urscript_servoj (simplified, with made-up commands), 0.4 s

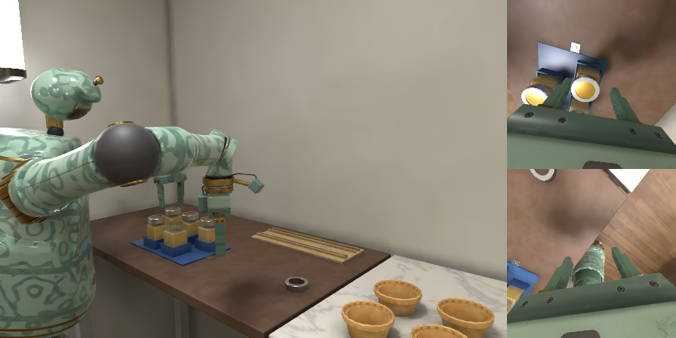R joints 131 56 -115 116 136 -101 100, 447 -264 146, 0 0 -100, -23 -97 0, 72. L joints 88 69 -66 126 138 -127 -138, 401 304 124, 0 -1 -100, 86 51 0, 72. Torso joints 271. Base. Camera 262 -1080 435, 30 94 -14, 95 -31 -2
right: servoj([2.2793, 0.9739, -2.0004, 2.0253, 2.3806, -1.7606, 1.7457])
right: rq_move(87)
left: servoj([1.5293, 1.2099, -1.1604, 2.2004, 2.4130, -2.2123, -2.4162])
left: rq_move(89)
set_torso([0.271])
set_base([0.000, 0.000, 0.0000])

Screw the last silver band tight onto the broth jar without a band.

right: servoj([1.9894, 0.8056, -1.8077, 1.6708, 2.2834, -1.7984, 0.8496])
left: servoj([1.5416, 1.4211, -1.1314, 2.0548, 2.4620, -2.2407, -2.3836])
set_base([0.000, 0.000, -0.0003])
